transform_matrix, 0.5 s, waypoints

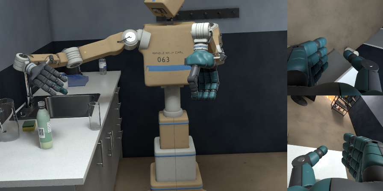R 526 -570 307, 42 79 -44, 81 -12 57, 45, tips 0 -37 180, 43 34 183, 14 34 183, -14 34 183, -43 34 183. L 761 76 320, 36 -8 -93, 78 -53 34, 49, tips 0 39 180, 43 -35 184, 14 -35 184, -14 -35 184, -43 -35 184. Camera 2326 -108 772, -96 -3 -28, -2 100 -5
right matrix: -0.398 0.813 0.424 0.526 0.595 -0.123 0.794 -0.570 0.698 0.569 -0.435 0.307; gripper: 0.045; thumb: 0.000 -0.037 0.180; index: 0.043 0.034 0.183; middle: 0.014 0.034 0.183; ring: -0.014 0.034 0.183; little: -0.043 0.034 0.183
left matrix: 0.520 0.776 0.356 0.761 0.845 -0.529 -0.080 0.076 0.127 0.342 -0.931 0.320; gripper: 0.049; thumb: 0.000 0.039 0.180; index: 0.043 -0.035 0.184; middle: 0.014 -0.035 0.184; ring: -0.014 -0.035 0.184; little: -0.043 -0.035 0.184

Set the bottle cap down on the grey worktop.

right matrix: -0.420 0.841 0.340 0.556 0.849 0.232 0.475 -0.587 0.321 0.488 -0.812 0.317; gripper: 0.048; thumb: 0.000 -0.039 0.180; index: 0.043 0.035 0.183; middle: 0.014 0.035 0.183; ring: -0.014 0.035 0.183; little: -0.043 0.035 0.183
left matrix: 0.521 0.777 0.355 0.761 0.845 -0.529 -0.080 0.076 0.125 0.342 -0.931 0.320; gripper: 0.048; ring: -0.014 -0.036 0.184
